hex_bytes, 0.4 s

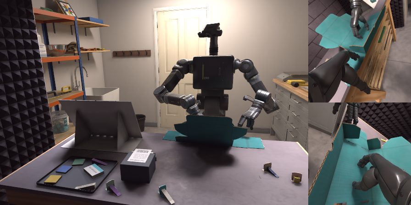R 275 497 1142, 0 100 0, 80 0 -60, 55, tips 14 11 124, 23 81 125, 6 82 125, -10 41 65, -21 39 58. L 520 481 1182, -9 99 -5, 85 10 52, 96, tips 15 12 123, 24 -106 124, 6 -106 125, -10 -40 66, -21 -39 60. Base. Camera 1414, -1 24 97, 100 4 0

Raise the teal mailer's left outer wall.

80C7FD7F98008008006C5800800800800800800800800800800800800800800800975A619DB9F979E5FD000800800800800800800800800800800800800800800800800800800
